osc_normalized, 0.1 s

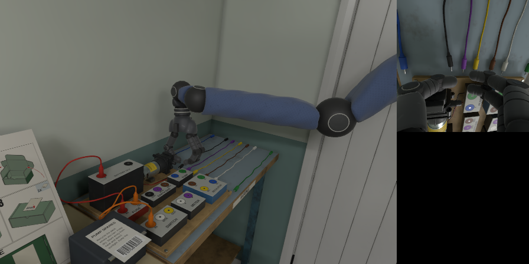R 908 -338 862, -12 16 -98, -92 34 17, 21, tips 0 -23 159, 15 21 160, -15 20 160. Base. Camera 742 553 1304, 13 -94 -33, -98 -16 8

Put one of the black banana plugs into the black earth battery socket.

[-0.004, 0.002, -0.031, -0.010, -0.018, 0.000, 0.72, 0.000, 0.000, 0.000, 0.000, 0.000, 0.000, 0.000, 0.000, 0.000, 0.000, 0.000, 0.000]
